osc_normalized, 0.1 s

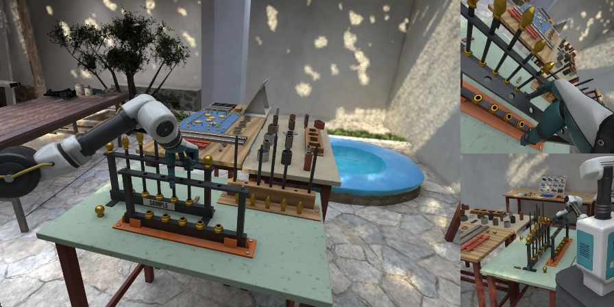R 682 -330 221, 7 -7 -100, 82 57 2, 96, tips 15 -12 123, 24 105 125, 7 106 125, -10 41 66, -21 39 60. Base. Camera 316 -955 585, 62 69 -38, 75 -66 4

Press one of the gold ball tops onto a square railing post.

[-0.063, -0.001, 0.067, 0.003, 0.007, -0.024, -0.56, 0.000, 0.044, 0.003, 0.000, -0.028, 0.003, 0.000, -0.029, 0.000, 0.000, 0.000, 0.000, 0.000, 0.000, 0.000, 0.000, 0.000, 0.000]
